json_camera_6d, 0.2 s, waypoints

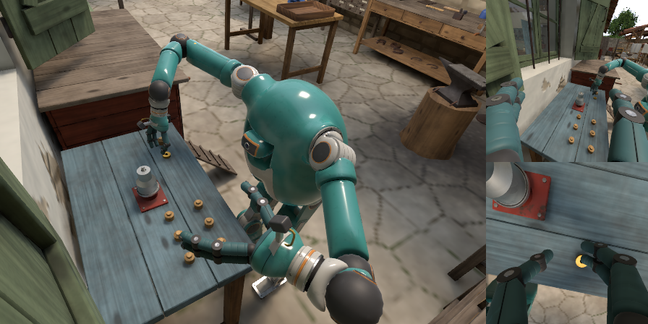R -332 -58 1134, -18 81 56, -71 -50 49, 42, tips 0 -30 146, 12 29 147, -12 29 146. L -37 87 492, -78 -41 47, 62 -52 59, 126, tips 0 75 145, 12 -74 147, -12 -74 147. Base. Camera 852, 6 -73 -68
{"right": {"position": [-0.332, -0.058, 1.134], "rotation": [-0.677, 0.313, -0.666, -0.714, -0.500, 0.491], "gripper": 0.042, "thumb": [0.000, -0.030, 0.146], "index": [0.012, 0.029, 0.147], "middle": [-0.012, 0.029, 0.146]}, "left": {"position": [-0.037, 0.087, 0.492], "rotation": [-0.006, -0.750, -0.661, 0.622, -0.520, 0.585], "gripper": 0.126, "thumb": [0.000, 0.075, 0.145], "index": [0.012, -0.074, 0.147], "middle": [-0.012, -0.074, 0.147]}, "base": [0.000, 0.000, 0.000]}

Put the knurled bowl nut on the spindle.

{"right": {"position": [-0.332, -0.058, 1.193], "rotation": [-0.694, 0.405, -0.596, -0.713, -0.502, 0.489], "gripper": 0.041, "thumb": [0.000, -0.030, 0.146], "index": [0.012, 0.028, 0.147], "middle": [-0.012, 0.029, 0.146]}, "left": {"position": [-0.037, 0.087, 0.492], "rotation": [-0.006, -0.751, -0.661, 0.622, -0.520, 0.586], "gripper": 0.126, "thumb": [0.000, 0.075, 0.145], "index": [0.012, -0.074, 0.147], "middle": [-0.012, -0.074, 0.147]}, "base": [0.000, 0.000, 0.000]}
